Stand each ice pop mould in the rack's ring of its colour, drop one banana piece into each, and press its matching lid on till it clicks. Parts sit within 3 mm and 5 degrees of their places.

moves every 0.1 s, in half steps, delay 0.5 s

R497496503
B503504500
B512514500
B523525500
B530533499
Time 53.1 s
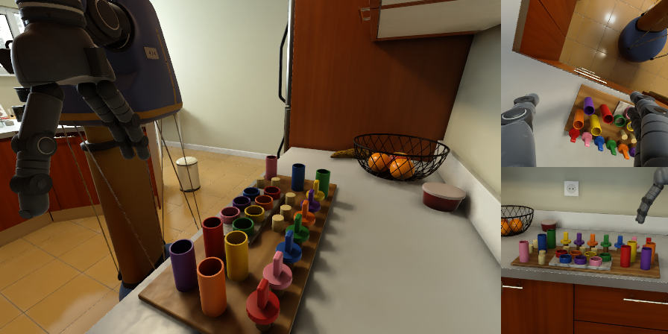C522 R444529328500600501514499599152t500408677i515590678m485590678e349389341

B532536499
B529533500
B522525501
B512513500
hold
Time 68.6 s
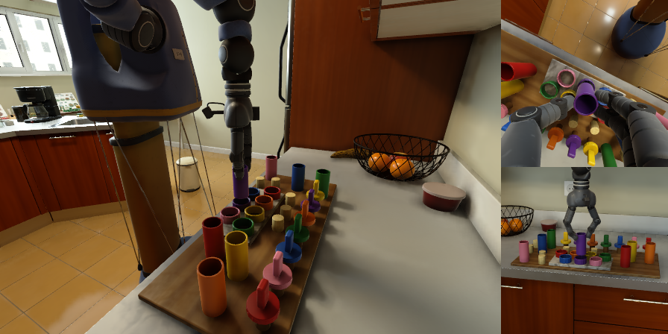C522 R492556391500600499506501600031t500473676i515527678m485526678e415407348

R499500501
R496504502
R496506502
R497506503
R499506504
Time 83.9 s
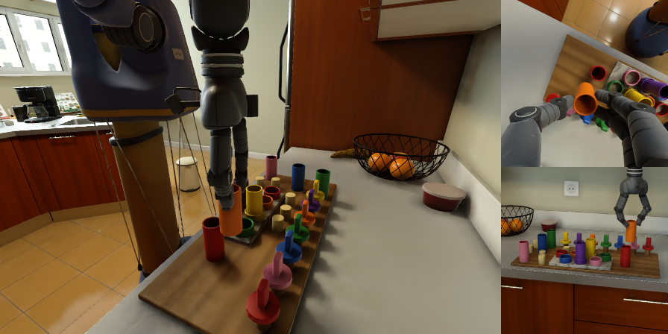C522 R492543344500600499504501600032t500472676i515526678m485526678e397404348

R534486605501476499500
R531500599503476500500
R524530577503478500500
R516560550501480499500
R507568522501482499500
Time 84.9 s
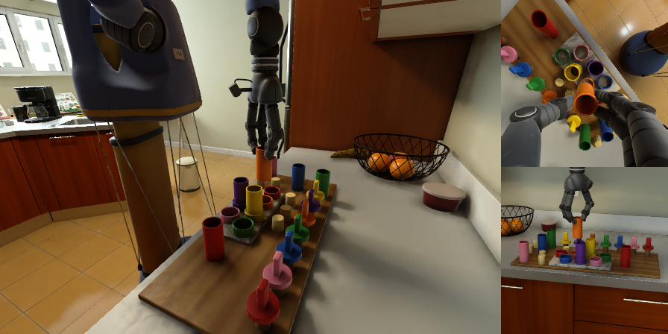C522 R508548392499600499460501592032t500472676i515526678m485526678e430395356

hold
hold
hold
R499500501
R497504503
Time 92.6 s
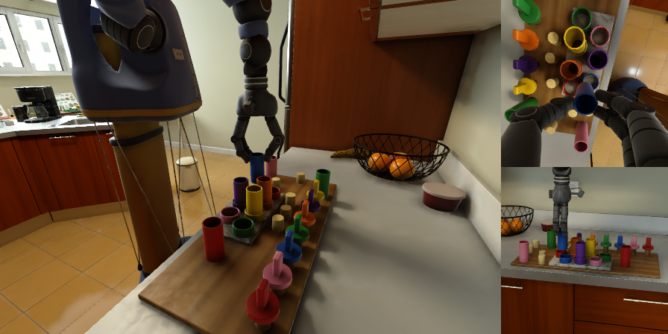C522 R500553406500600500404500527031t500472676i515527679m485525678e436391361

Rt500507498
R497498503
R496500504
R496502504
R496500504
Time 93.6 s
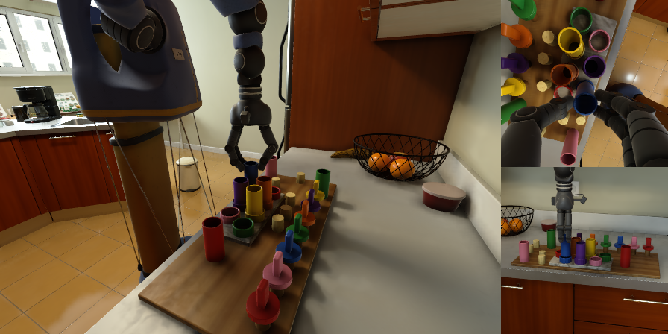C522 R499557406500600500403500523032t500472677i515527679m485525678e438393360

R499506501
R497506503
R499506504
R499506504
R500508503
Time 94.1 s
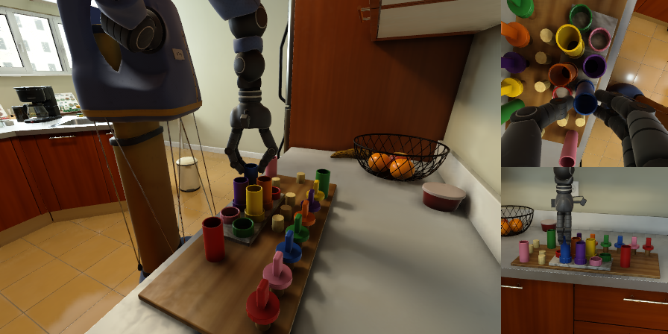C522 R499560406500600500403500523032t500472677i515527679m485525678e439395360

R499508501
hold
hold
hold
R497500503t500503499i500496499m500498499
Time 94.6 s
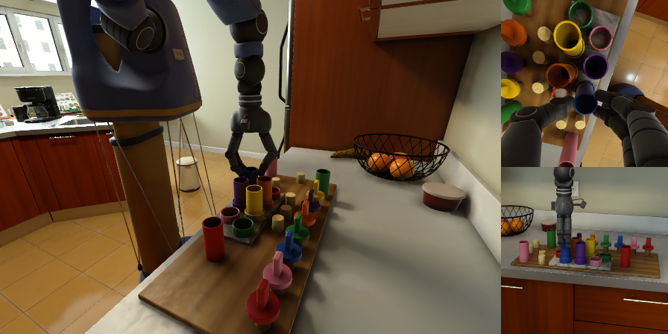C522 R499562406500600500403500523032t500472677i515527679m485525678e441396359

R497502503t500499500i500499500m500499500
Rt500499500i500502500m500502500
Rt500498500i500503500m500503500
Rt500497500i500504500m500505500
R499492504t500494500i500507500m500507500
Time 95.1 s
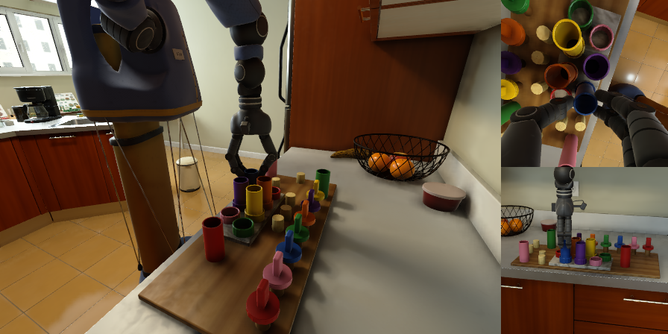C522 R499564406500600500403500523032t500471677i515527679m485526678e441397359

R500474506500502500500i500505500
R502458510500508500500
R510454531500518500500
R523460554499526499500i500500499
R532476574500530500500t500501500
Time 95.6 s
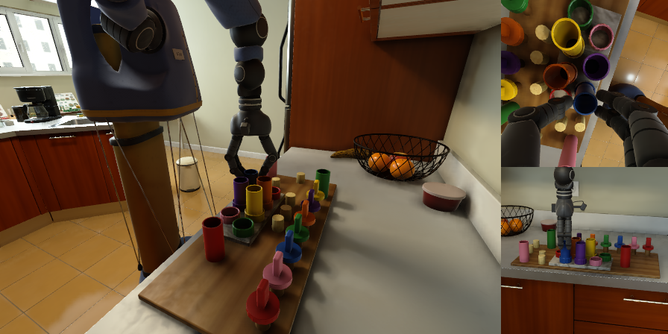C522 R499564406500600500403500523042t500467677i515531679m485531678e442397359

R537492584500532500500
R539496585500534500500
R537496586501532499500e568514527
R533496582501530499500e554532512
R528496573501528499500e552526518
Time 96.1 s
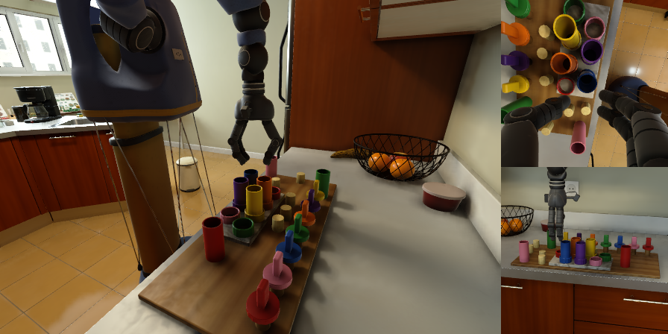C522 R505554418500600500410500543047t500464677i515534678m485534678e447390365

R526500563501526499500
R522506553501520499500
R513516533501514499500
R505522515501510499500
R500514506
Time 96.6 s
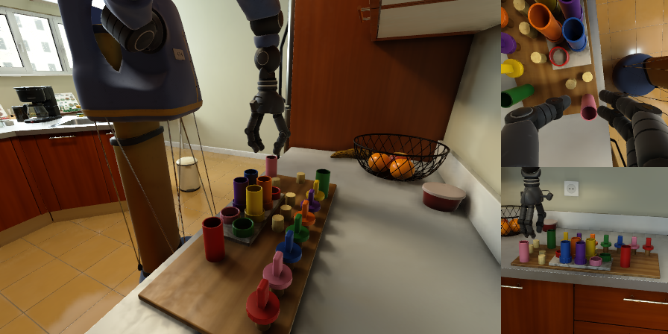C522 R513554437500600499425500566047t500465677i515534678m485534678e467393375

hold
hold
R497496503500500500500
R499500504
R497510503
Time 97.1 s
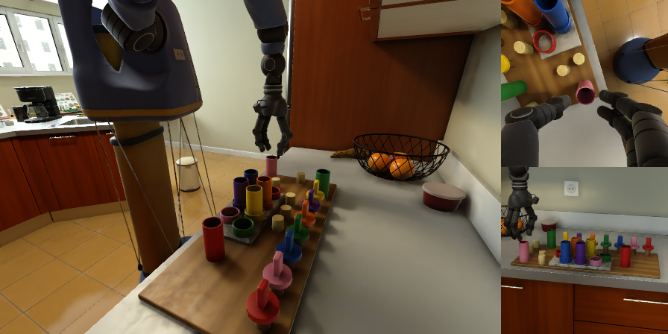C522 R517558445500600500434500575047t500465677i515534678m485534678e476395380

R497522500
R497528500
R499526501
R497520503
R497510503
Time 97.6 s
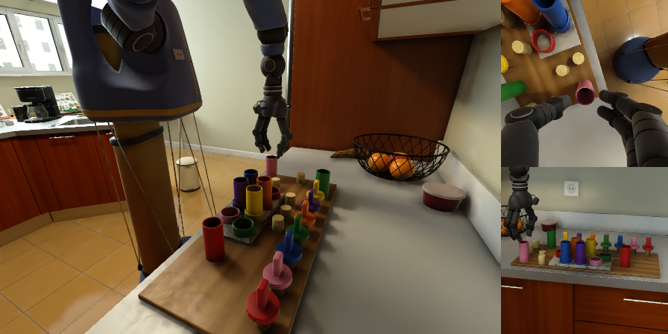C522 R517560445500600500434500575047t500465677i515534678m485534678e476396380

R497502503
hold
R497498503
hold
Rt500505500i500496500m500496500
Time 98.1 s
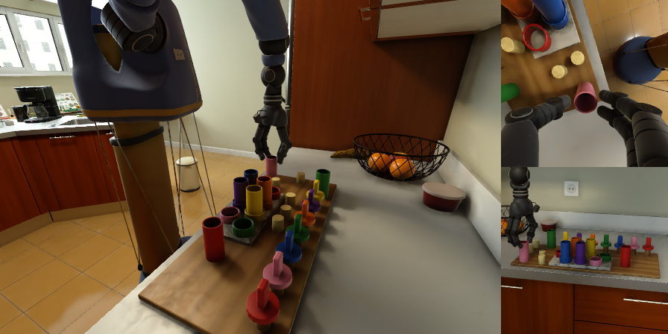C522 R517566445500600500434500575047t500465677i515534678m485534678e480400380

R499500501m500495500
R499502501t500506500i500495500
Rt500506500i500496500m500495500
R497498503t500506500i500496500m500495500
Rt500501500i500501500
Rt500503499i500499500m500499500
Rt500506498i500496499m500497499
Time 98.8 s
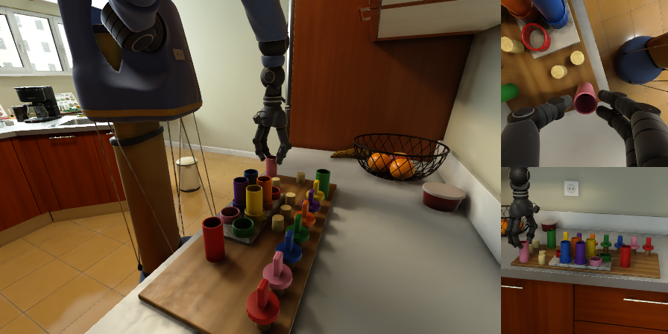C522 R517566445500600500434500575039t500469677i515531678m485530678e480401380

R499494501t500508498i500495499m500496499
R499474501t500507498
R496452499t500507498i500494499m500495499
R490432488
R482424470
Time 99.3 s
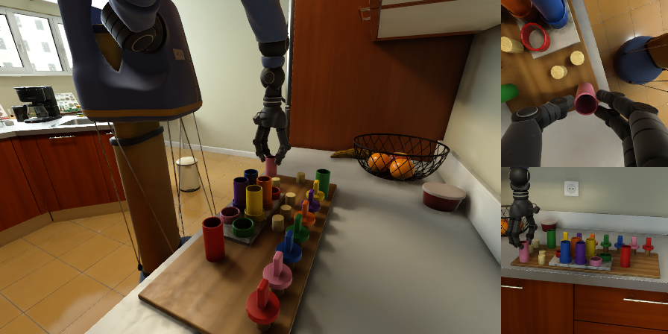C522 R517567445500600500434500575034t500472677i515529678m485528678e480401380

R472426447
R465436429t500508497i500494498m500493498e390484442
R461450418t500509497i500493498
R458458412m500492498
R457460414
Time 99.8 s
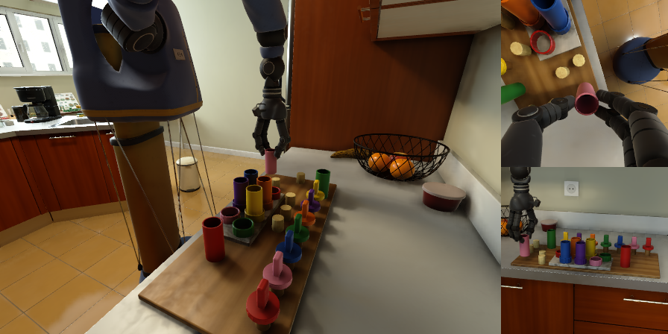C522 R515554441501600500434500575032t500474677i515529678m485528678e469392376

R457460414
R457464414
R457468414
R459476415497502503500
R460484414
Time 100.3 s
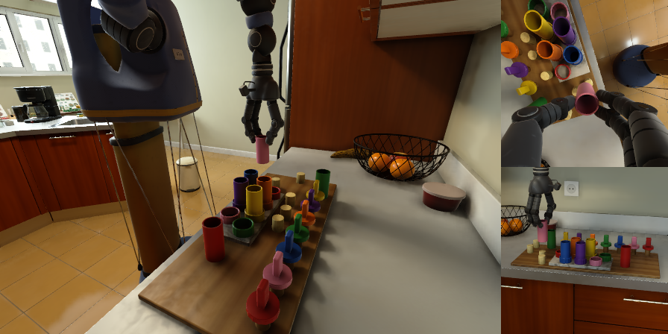C522 R506541421501600501433500575031t500474676i515529678m485527678e436390361

R460504414
R457524414
R463548431
R474566449
R485570469
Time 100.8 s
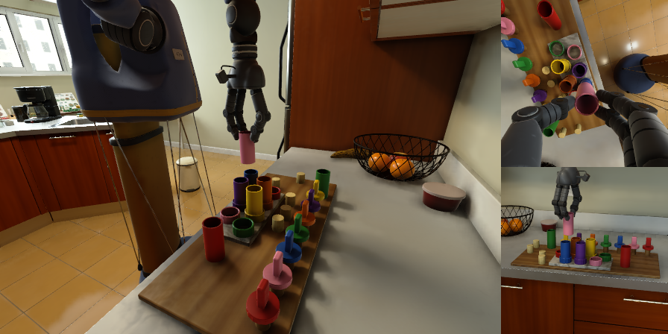C522 R494534395501600501434500575031t500474676i515529678m485527678e407398351

R491564486
R494550495
R494538500
R496522502
hold
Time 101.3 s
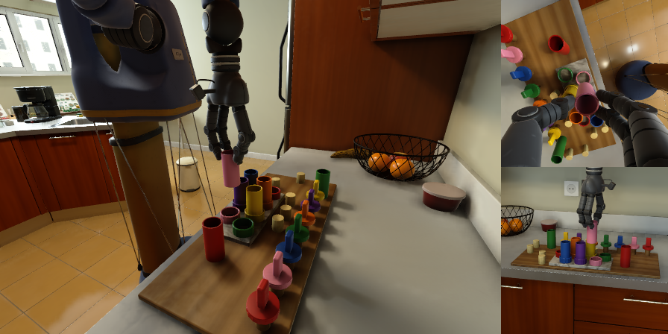C522 R487545379501600501434499575031t500474676i515529678m485527678e396412345

hold
hold
hold
R500500503
R500502503501498501500
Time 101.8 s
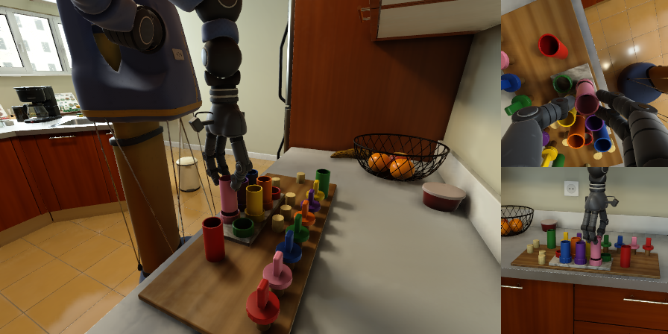C522 R486557377500600500434500575031t500474676i515529678m485527678e397417343

R500506503
R499506501500500500500
R499506501
R497506503
R497508503
R497508503
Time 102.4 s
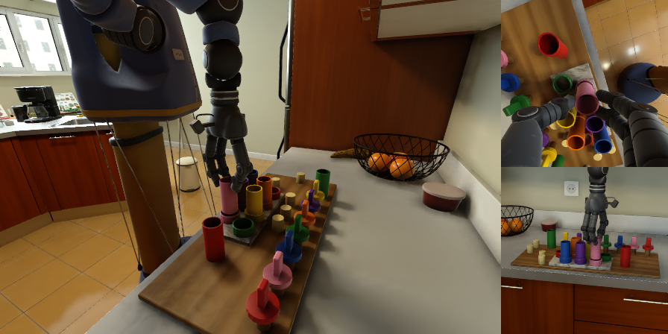C522 R486558377500600501433499575031t500474676i515529678m485527678e399418343

R500506503
R500506503
R499508504
R497508503
hold
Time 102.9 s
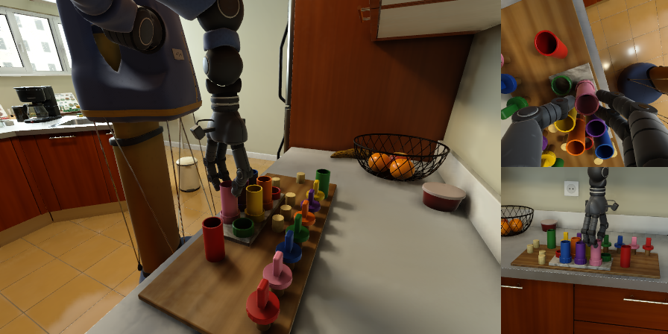C522 R486561377500600501434499575031t500474676i515529678m485527678e399420343

hold
hold
R500500503t500505499i500495499m500495499
R500502503t500501500i500499500m500499500
Rt500499500i500501500m500501500
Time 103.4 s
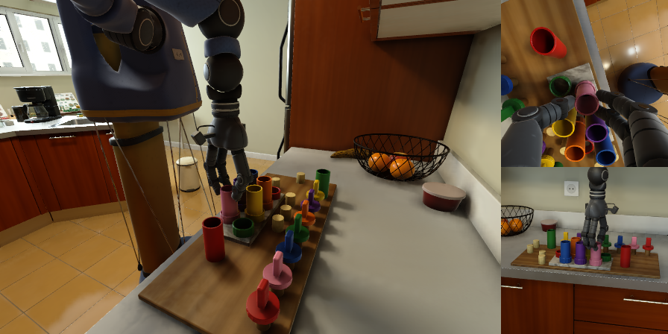C522 R486563377500600501434499575031t500474676i515529678m485527678e400421342

Rt500498500i500503500m500503500
Rt500497500i500504500m500504500
R497494503t500494500i500505500m500505500
R497476503t500493500m500504500
R497458497500502500500i500501500
R493454478500506500500
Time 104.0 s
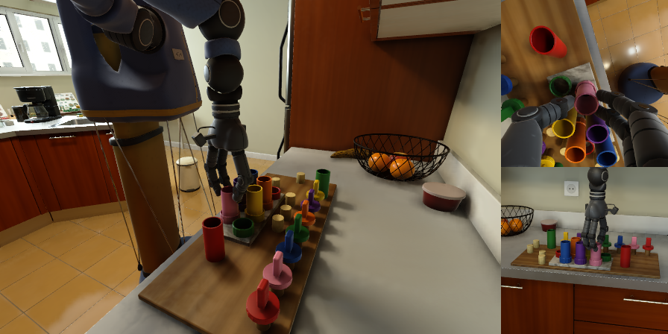C522 R486564377500600501434499575035t500472677i515530678m485529678e400421342

R487460455500510500500
R485474434500512500500
R483488421499512501500
R483494421497512500500
R486496430497512500500
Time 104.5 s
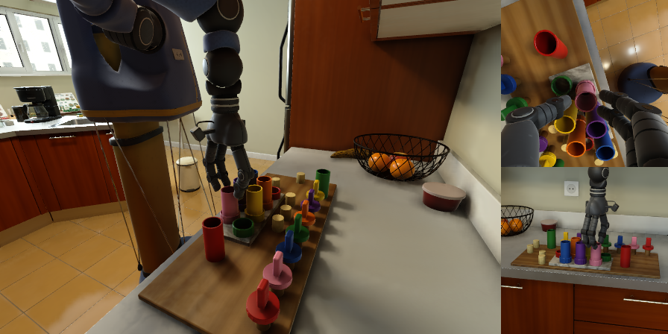C522 R486558376500600501434499576047t500464677i515534678m485534678e396418343

R487500444497510500500
R488506457497506500500
R492514473500504500500
R494520489500504500500
R496514499
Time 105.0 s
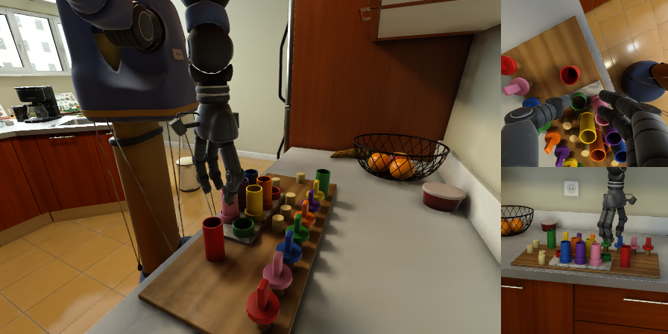C522 R482554357500600501443500582048t500464677i515534678m485534678e387415344

R499502501
hold
hold
R499508501
R499520501
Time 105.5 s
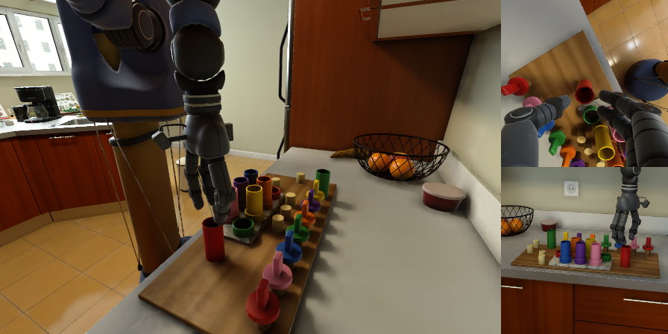C522 R480558348500600501448499585048t500464677i515534678m485534678e386417344

R499526501
R499524501
R497518503
R497510503
hold
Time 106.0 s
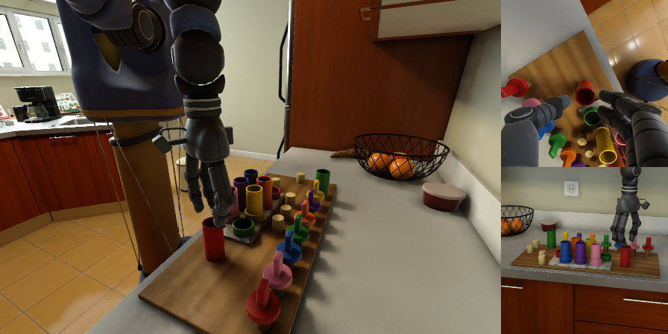C522 R481560348500600500448500585048t500464677i515534678m485534678e387419343

R499498504
hold
hold
R499500501t500505500i500495500m500495500
R497504503t500506500m500494500
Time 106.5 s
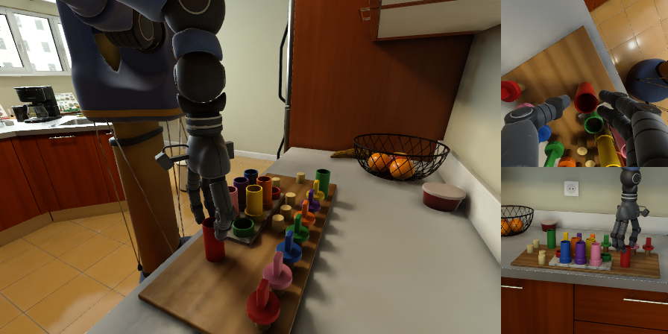C522 R481566347500600501448500585048t500464677i515534678m485534678e387423342

R497502503t500506500i500494500m500494500
Rt500506500i500495500m500494500
Rt500506500i500495500m500494500
Rt500501500i500499500m500494500
Rt500504498i500497499m500497499
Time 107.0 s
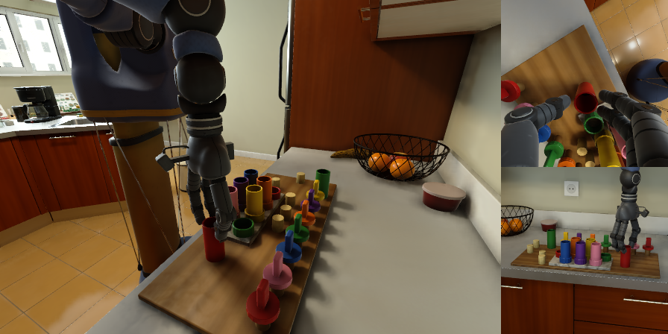C522 R481566348500600500448500585043t500467677i515532678m485532678e387424342

R499494501t500508497i500494498m500496498
R499476501
R499452504m500495498
R505430515e499454513
R511420526
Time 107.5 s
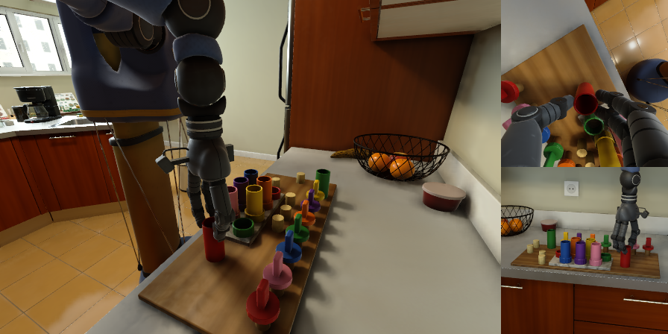C522 R481567348500600500448500585034t500471678i515528679m485526679e387424342

R523420543t500508498
R533428561t500509497i500493498m500494498
R541440571t500510497
R545450578m500493498e545482504
R547458585e560472509
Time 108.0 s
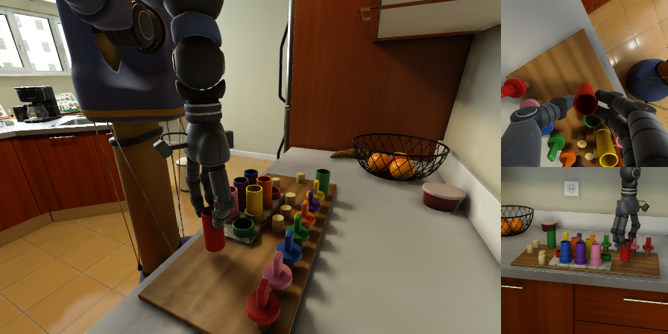C522 R482554350500600500448500585032t500472677i515527678m485526678e387414345

R547460587i500492498
R549464589
R549468589501500499500
R552480589
R550494587
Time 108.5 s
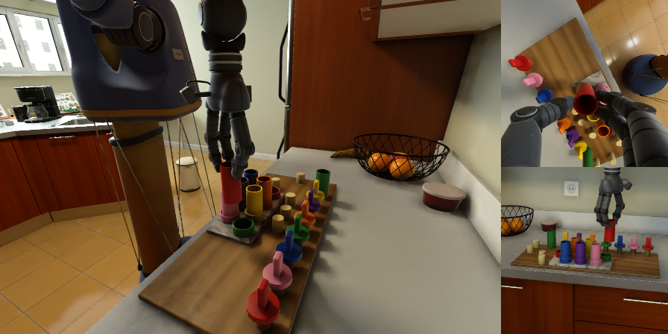C522 R493539369500600500448500585032t500472677i515527678m485526678e397407347

R547516585
R542540575
R530560555
R520570535
R508566518
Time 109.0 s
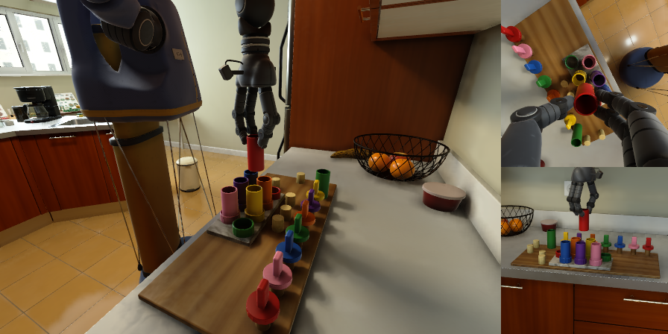C522 R507533392499600499448501585032t500472677i515527678m485526678e420394354

R502558510
R500544506
R499532504
R500516503
hold
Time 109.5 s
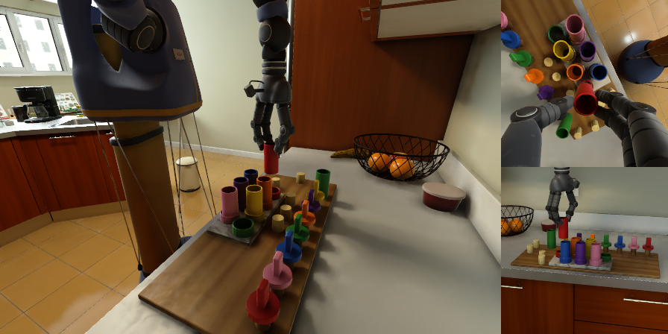C522 R514547405499600500448500585032t500472677i515527678m485526678e441397359

hold
hold
hold
R496500502
R494504500
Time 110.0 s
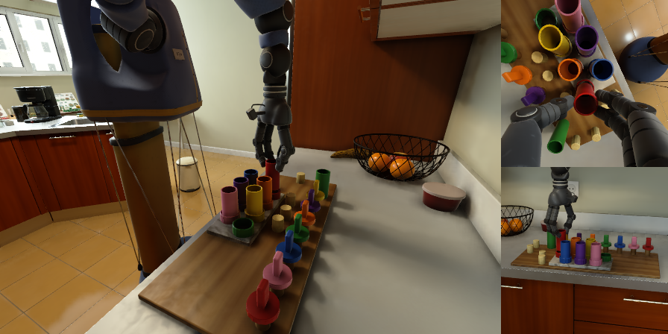C522 R515557406500600500448500585032t500472677i515527678m485526678e446401359

R496506502
R497506503
R497506503
R497508503
R500508503
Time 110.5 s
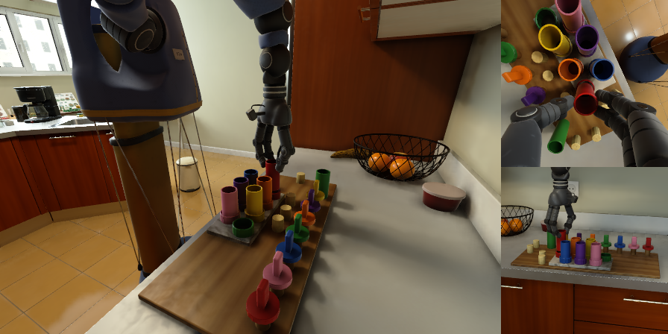C522 R514558406500600500448500585032t500472677i515527678m485526678e445401359

R500506503
R497506503
R497506503
R499506501
R499506501
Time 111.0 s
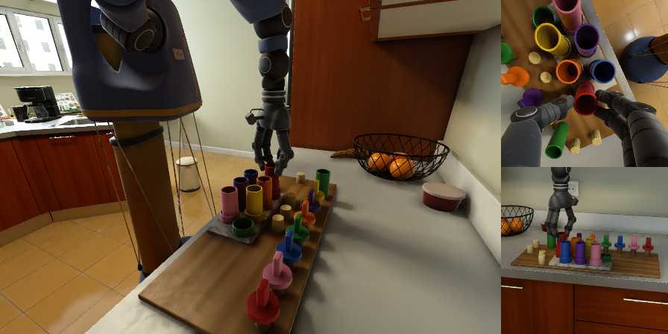C522 R514560406500600500448500585032t500472677i515527678m485526678e447403358

R497504503
hold
hold
hold
R499500501t500505499i500496499m500497499
